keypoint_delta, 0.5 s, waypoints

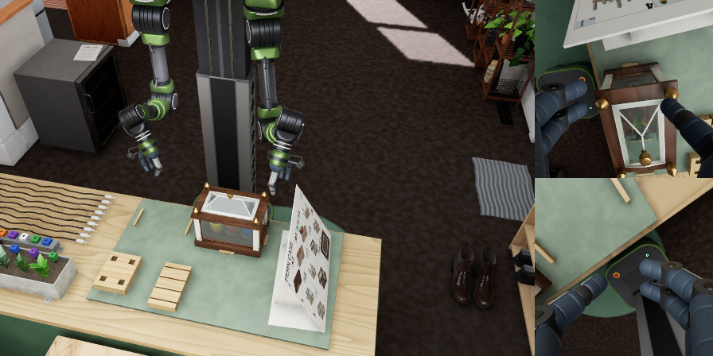R -437 1276 1378, 0 100 0, -73 0 69, 30, tips 0 -24 145, 12 23 146, -12 23 146. L 53 1156 1183, 0 100 0, -45 0 -89, 69, tips 0 44 145, 12 -42 146, -12 -43 147. Base. Camera 2301, 1 69 72, 100 -1 0

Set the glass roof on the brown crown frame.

done
